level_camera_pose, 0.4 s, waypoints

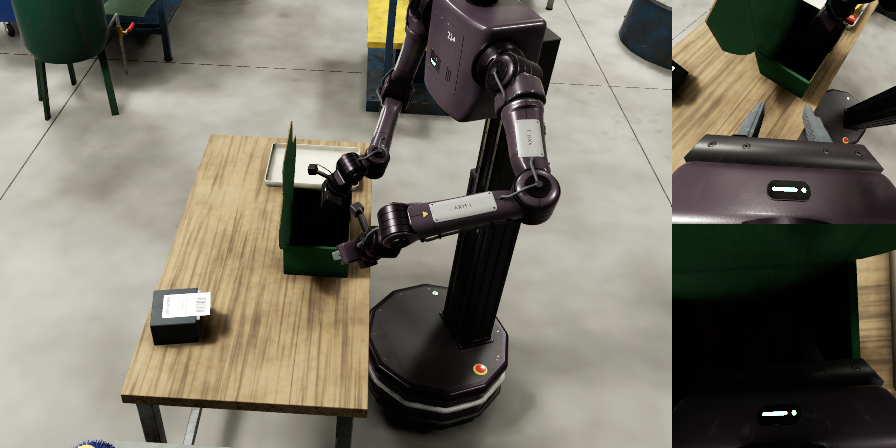R -17 1271 1536, -46 89 6, 4 -5 100, 39. L 68 1114 1214, -31 72 62, 90 0 45, 55. Base. Camera 1332, 2 65 76, 100 -3 0
R496818634454589506504495600039 L517778554469572562590500545055 B500500500

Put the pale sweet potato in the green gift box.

R496826634458590506505495600050 L517778553469572562590500545055
